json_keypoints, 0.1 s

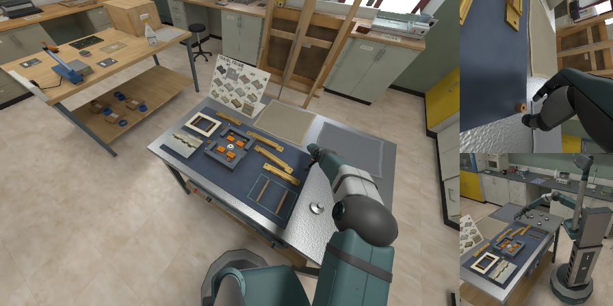R 461 651 52, 50 2 -87, -5 100 0, 19, tips 15 23 124, 15 71 126, 7 43 74. Base. Head 84 56. Camera -52 244 770, 6 55 -83, 99 -10 0
{"arm": {"points": [401.3, 647.9, 156.0, 461.8, 631.2, 51.9, 459.9, 669.9, 51.8], "thumb": [15.1, 23.1, 124.5], "index": [14.9, 70.7, 125.8], "middle": [6.5, 43.0, 73.6]}, "base": [0.0, 0.0, 0.000], "head": [1.466, 0.978]}

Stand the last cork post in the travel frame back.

{"arm": {"points": [405.1, 647.3, 156.8, 465.8, 630.9, 52.8, 463.9, 669.8, 52.8], "thumb": [15.6, 22.9, 124.4], "index": [14.7, 70.4, 125.8], "middle": [6.5, 43.2, 73.8]}, "base": [0.0, 0.0, 0.001]}
